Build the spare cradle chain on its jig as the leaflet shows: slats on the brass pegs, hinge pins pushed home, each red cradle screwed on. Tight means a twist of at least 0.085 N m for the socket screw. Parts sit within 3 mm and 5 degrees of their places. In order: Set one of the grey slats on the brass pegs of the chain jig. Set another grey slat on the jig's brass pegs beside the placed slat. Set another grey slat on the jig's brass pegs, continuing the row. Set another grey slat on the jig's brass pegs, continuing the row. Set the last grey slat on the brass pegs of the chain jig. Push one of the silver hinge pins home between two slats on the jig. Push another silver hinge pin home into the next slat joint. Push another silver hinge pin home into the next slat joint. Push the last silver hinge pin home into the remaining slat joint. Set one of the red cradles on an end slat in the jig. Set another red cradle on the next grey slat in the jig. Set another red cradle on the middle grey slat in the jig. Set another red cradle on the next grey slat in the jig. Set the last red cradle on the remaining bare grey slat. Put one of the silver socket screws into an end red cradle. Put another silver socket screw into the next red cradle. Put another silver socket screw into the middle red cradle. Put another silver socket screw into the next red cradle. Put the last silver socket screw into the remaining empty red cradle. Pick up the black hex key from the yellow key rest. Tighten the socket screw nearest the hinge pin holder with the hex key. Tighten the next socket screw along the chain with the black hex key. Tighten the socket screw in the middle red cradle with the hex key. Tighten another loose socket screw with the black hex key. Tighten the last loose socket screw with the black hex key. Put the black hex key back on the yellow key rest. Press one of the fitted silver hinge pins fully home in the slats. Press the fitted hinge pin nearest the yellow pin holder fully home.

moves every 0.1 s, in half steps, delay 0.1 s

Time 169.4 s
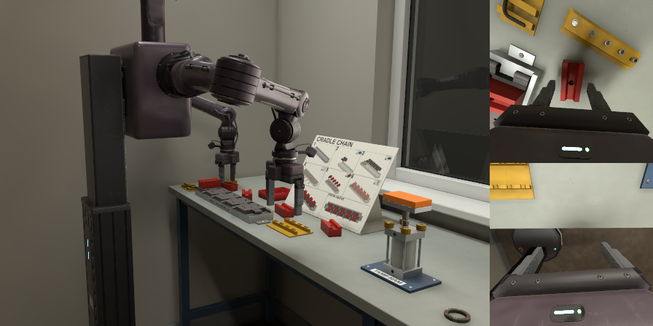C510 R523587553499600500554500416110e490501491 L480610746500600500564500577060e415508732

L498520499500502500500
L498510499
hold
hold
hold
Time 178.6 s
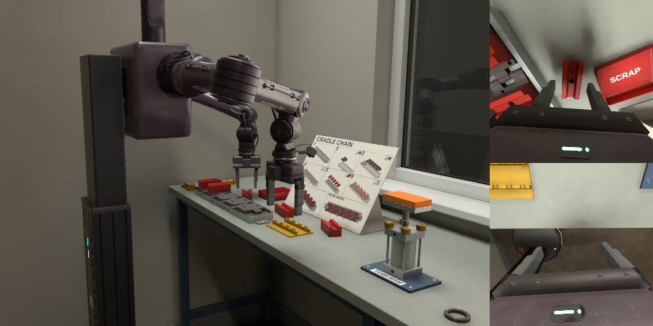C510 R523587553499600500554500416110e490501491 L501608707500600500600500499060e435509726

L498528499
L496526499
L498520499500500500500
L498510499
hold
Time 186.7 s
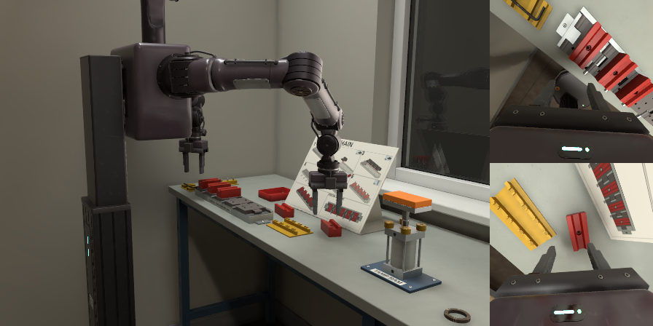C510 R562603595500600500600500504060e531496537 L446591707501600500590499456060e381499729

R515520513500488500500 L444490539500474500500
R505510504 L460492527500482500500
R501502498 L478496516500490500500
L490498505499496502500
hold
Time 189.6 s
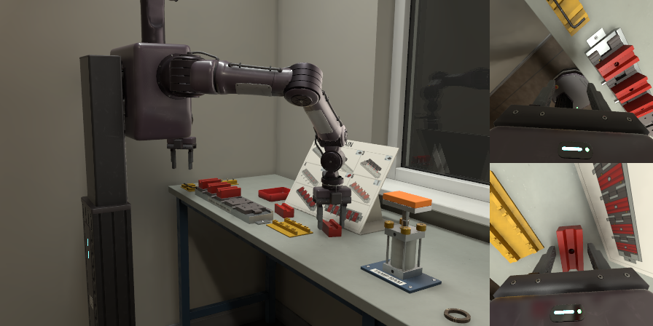C510 R565615598500600500599500513060e533503546 L435589715500600500596500473060e364499721

R498500499500500500460
R498500499500500500490
R499500497500500500490
R499498497500500500490
R499488497
R498474499
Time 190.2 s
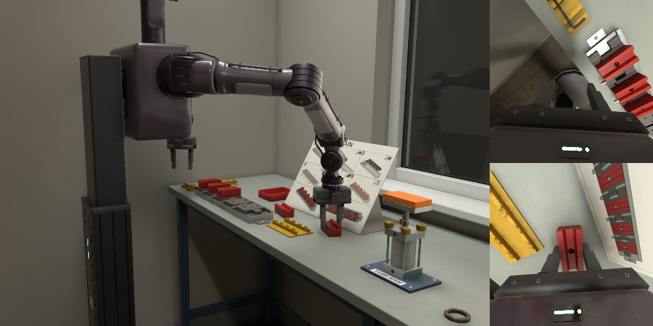C510 R565615598500600500599500513040e533503546 L435589715500600500596500473060e364499721

R496460501500502500500
R490450505500504500500
R479450514500510500500
R467456525500516500500
R456466534500520500500
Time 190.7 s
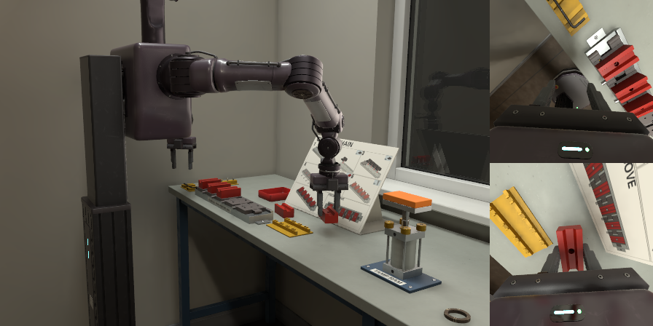C510 R562604601500600500600500507040e532498543 L435589715500600500596500473060e364499721

R447476542500524500500
R439484548500528500500e504498526
R433492554500532500500e507502538
R430496556500534500500
R428496555502532501500
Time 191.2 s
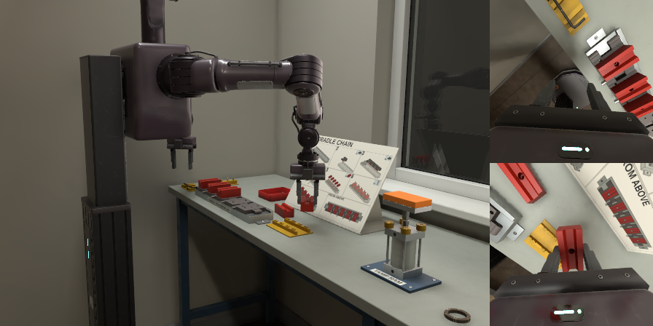C510 R546599614501600500598499481040e533497548 L435589715500600500596500473060e364499721

R431496554502532501500
R430496556502534501500
R430498556500534500500
R430496556500534500500
R431496554500534500500
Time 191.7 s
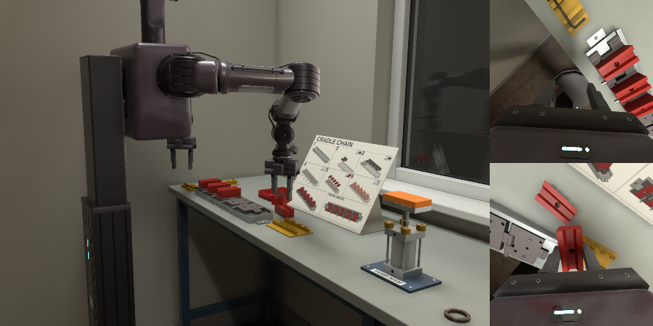C510 R527598630501600500587500451040e534501561 L435589715500600500596500473060e364499721

R431496554502532501500e492492573
R431496554500532500500e487492574
R431494554500534500500e483498574 Le504500499
R431498554502534501500e478490577
R436500551502532501500
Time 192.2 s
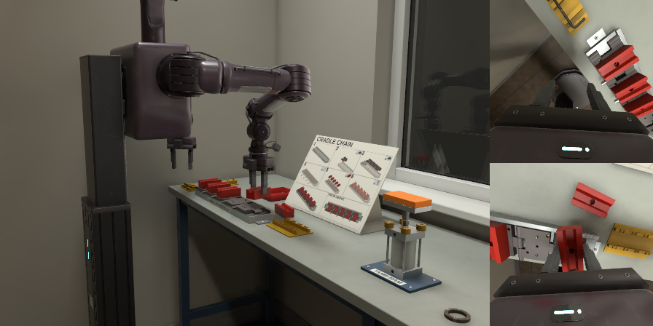C510 R508598646501600500568500426040e531502580 L435589715500600500596500473060e364499721

R441502549500530500500
R445508542500526500500e471512560
R459510531502520501500e474502549
R476512518502512501500e481500534
R488510505e490500518
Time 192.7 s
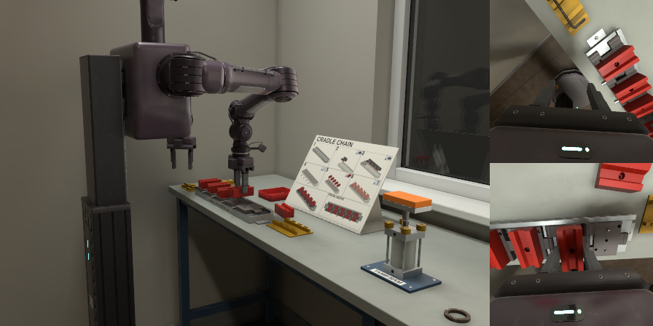C510 R494600658501600500549500413040e524503596 L434589715500600500596500473060e365499721

R496504499500502500500
hold
hold
hold
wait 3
R501498496
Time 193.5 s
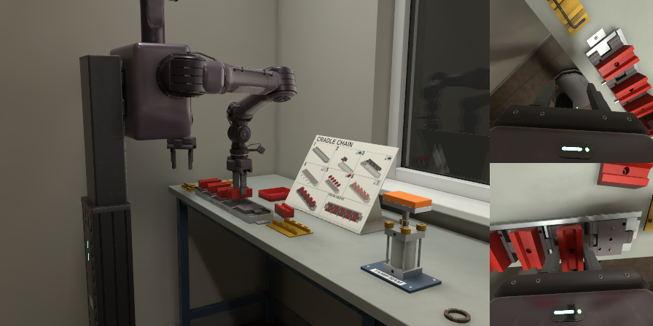C510 R493601659501600500547500411040e523503598 L435589715500600500596500473060e364499721

hold
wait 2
R499500497
R499502497
R497504497
R497506497499498502500
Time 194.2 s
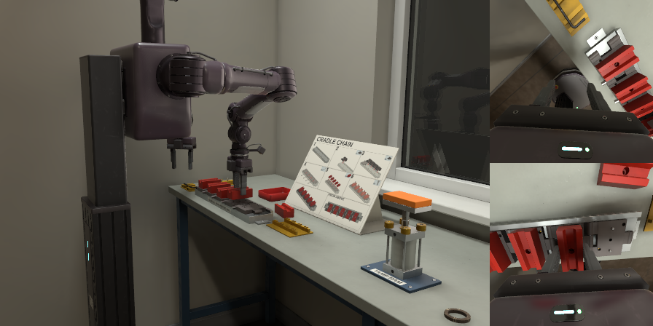C510 R493602659501600500547500412040e523503598 L435589715500600500596500473060e364499721

R499506497
R499508497
R499508497
R499506497
R499506497
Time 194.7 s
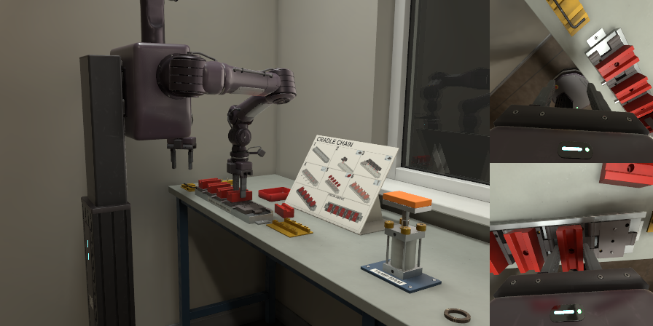C510 R493604659500600500547500412040e523504598 L435589715500600500596500473060e364499721

R499508497
R499506497
hold
hold
R499498497
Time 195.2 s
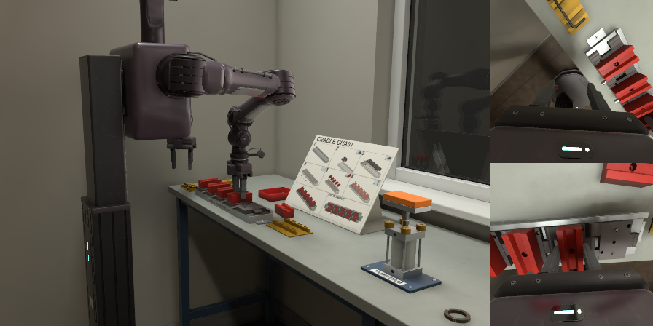C510 R493605659500600500547500412040e522505599 L434589715500600500596500473060e365499721

hold
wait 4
R501500498500500500519
hold
hold
hold
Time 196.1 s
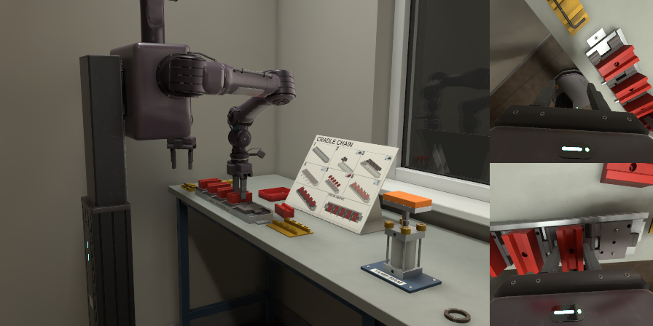C510 R493605659500600500547500412040e522505599 L434589715500600500596500473060e365499721

hold
hold
R497486497
R497466497
R506460495502506501500
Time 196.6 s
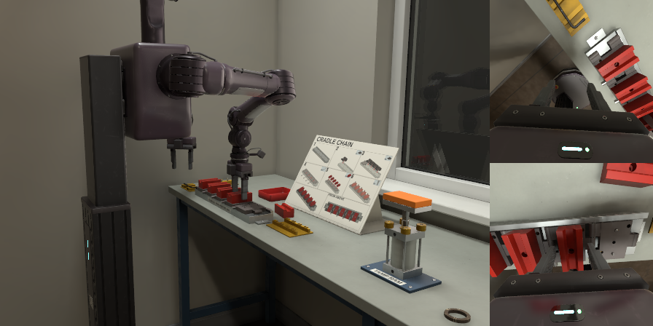C510 R493604659500600500547500412059e522505599 L435589715500600500596500473060e365499721

R515470492500518500500
R526480491500534500500
R537488490500546500500
R543494488500554500500e510486480
R547496485500562500500e510484480
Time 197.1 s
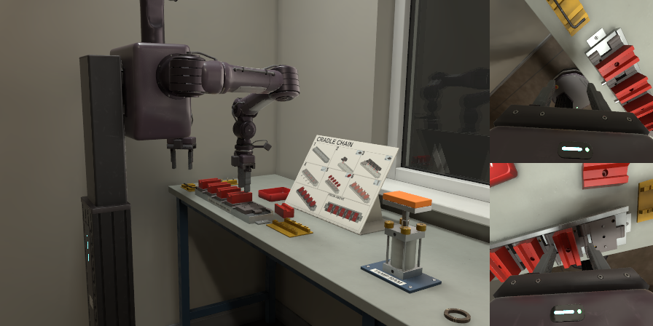C510 R498597658499600500525500403059e525502594 L435589715500600500596500473060e365499721

R548496486500566500500e510500480
R553498483500568500500e511510478
R555500484501568498500
R553500485501568498500e507500483
R553500485500568500500e506494487
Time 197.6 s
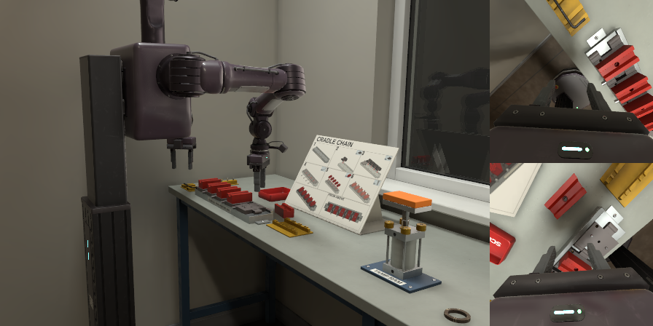C510 R513597654500600500464500407059e529502587 L435589715500600500596500473060e364499721

R553498485500568500500e506500487
R551504484500566500500e505510485
R548510486500562500500
R542520486500556500500
R535532490501546498500
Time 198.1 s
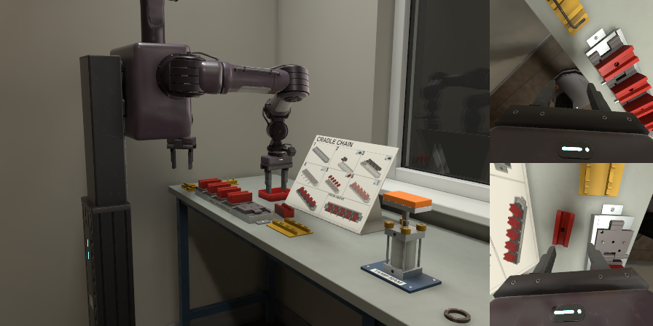C510 R527598651500600500415500447059e530503582 L435589715500600500596500473060e364499721

R523536493501532498500
R510532495500516500500
R503520497
R501508496
hold
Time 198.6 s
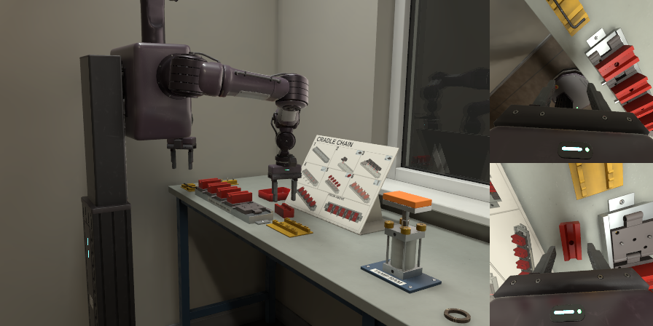C510 R533607649500600500404500471059e530508582 L435589715500600500596500473060e364499721

hold
hold
R499508497
R497518497
R497526497
R499528497
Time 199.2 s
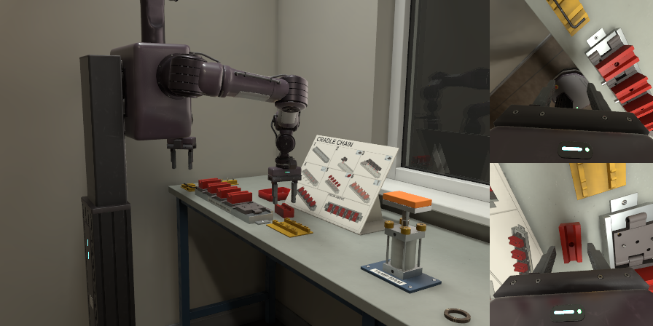C510 R533609649500600500405500470059e529510582 L435589715500600500596500473060e364499721

R499526496502500501500
R499520496
R499512496
hold
hold
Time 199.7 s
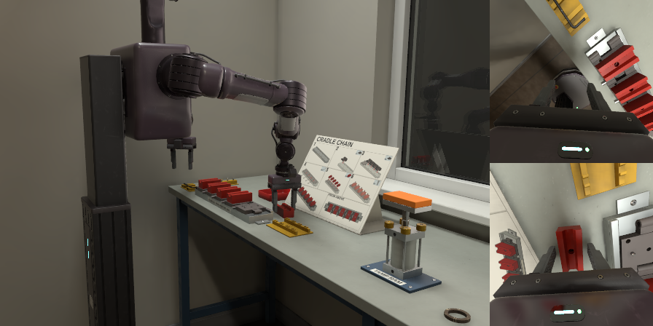C510 R533615649500600500404500470059e529513582 L435589715500600500596500473060e364499721

R499498497500500500460
R499498497500500500460
R499498497500500500460
hold
R499498497501500498460
R499498497501500498490
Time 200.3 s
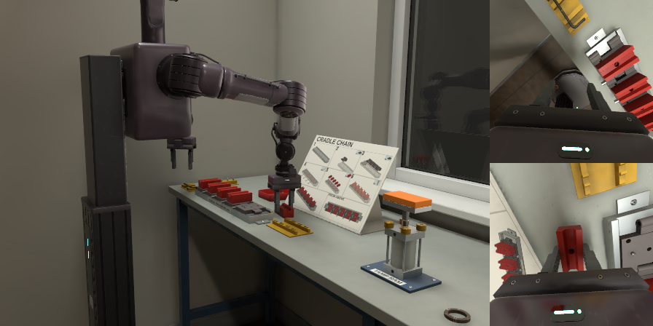C510 R533615649500600500404500470041e529513583 L435589715500600500596500473060e364499721

R499496497500500500490
R501484498500500500490
R501470498
R497456495500496500500
R491448495500488500500e507468492
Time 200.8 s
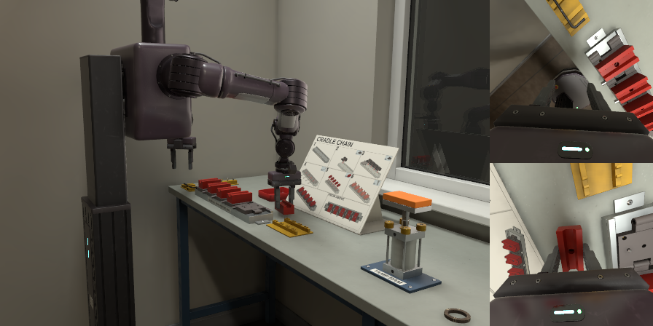C510 R533611649500600500405501470040e529512582 L435589715500600500596500473060e364499721

R485450493500476500500e507464498
R478458491499466502500
R470468489500454500500
R466476487500444500500
R463486484500436500500
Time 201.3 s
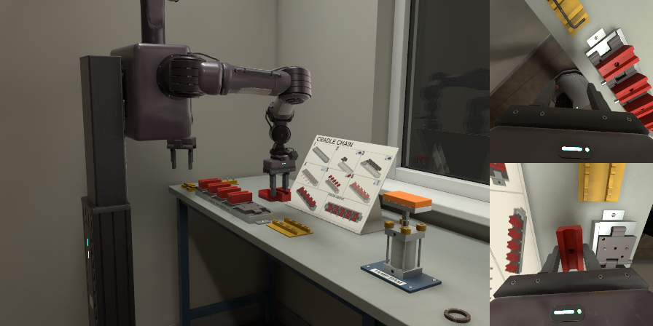C510 R527600647501600500419501441040e531503579 L435589715500600500596500473060e364500721

R461492484500432500500
R459496483500432500500
R459496485499432502500e500480508
R459496485500432500500
R459496485500432500500
